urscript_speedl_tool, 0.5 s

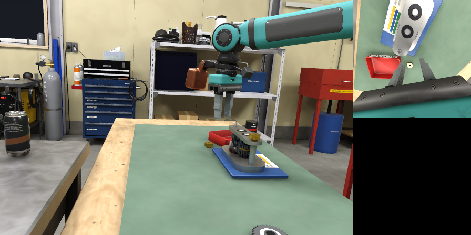R 151 155 823, 0 100 0, -71 0 -70, 40. Camera 1098, 1 21 98, 100 -5 0

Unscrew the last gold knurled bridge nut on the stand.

speedl(in_tool([0.137, 0.020, -0.001, 0.01, -0.01, 1.91]), a=5)
rq_move(162)
